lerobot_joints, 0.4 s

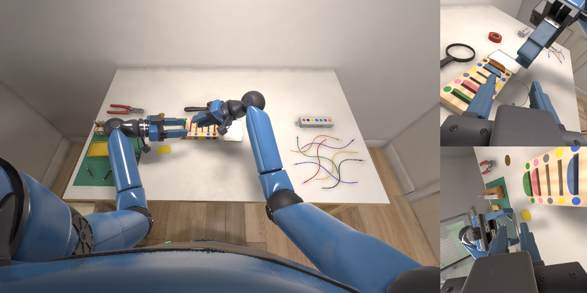R joints -23 28 84 50 -85 28, 551 164 945, 0 83 -56, 5 -56 -83, 22. L joints 29 10 95 75 -99 -65, 532 224 921, 39 -87 -29, -87 -46 20, 55. Torso joints 627. Camera 98 11 1538, 52 8 -85, 16 -99 0
{"right_j1.pos": -22.5, "right_j2.pos": 27.7, "right_j3.pos": 84.0, "right_j4.pos": 50.0, "right_j5.pos": -85.2, "right_j6.pos": 27.6, "right_grip.pos": 23, "left_j1.pos": 29.1, "left_j2.pos": 10.1, "left_j3.pos": 94.8, "left_j4.pos": 74.7, "left_j5.pos": -98.7, "left_j6.pos": -64.7, "left_grip.pos": 58, "t1.pos": 627.2}

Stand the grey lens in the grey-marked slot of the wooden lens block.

{"right_j1.pos": -22.9, "right_j2.pos": 27.2, "right_j3.pos": 82.2, "right_j4.pos": 53.0, "right_j5.pos": -82.5, "right_j6.pos": 26.0, "right_grip.pos": 23, "left_j1.pos": 29.2, "left_j2.pos": 10.7, "left_j3.pos": 92.9, "left_j4.pos": 76.9, "left_j5.pos": -98.3, "left_j6.pos": -65.6, "left_grip.pos": 56, "t1.pos": 627.2}
